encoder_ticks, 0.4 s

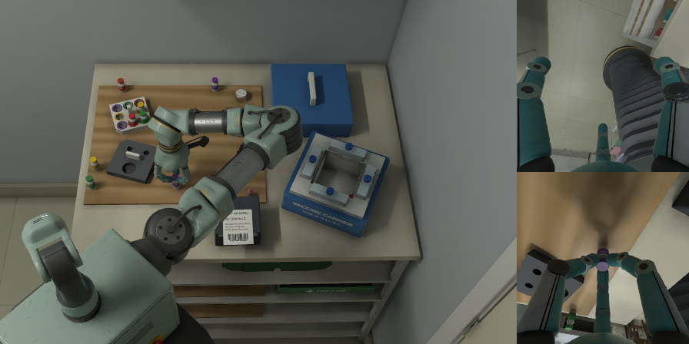R joints 105 92 -120 128 -128 94 62, 295 -445 895, 0 0 -100, -60 80 0, 13, tips 0 -14 146, 12 7 146, -13 7 146. L joints 106 22 -89 103 -112 114 -46, 449 56 1085, 0 0 -100, 0 -100 0, 142, tips 0 82 147, 71 -41 147, -71 -41 147. Torso joints 379. Base. Camera -449 110 2362, 34 -42 -84, -74 -67 4
3244,3095,684,3502,593,3118,2749,13,0,-14,146,12,7,146,-13,7,146,3255,2302,1031,3224,779,3343,1526,142,0,82,147,71,-41,147,-71,-41,147,379,0,0,2048

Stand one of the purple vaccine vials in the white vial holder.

3266,2992,746,3370,664,3173,2666,1,0,-3,140,-3,-2,137,2,-1,137,3254,2302,1030,3222,779,3342,1524,142,0,82,147,71,-41,147,-71,-41,147,380,0,0,2048
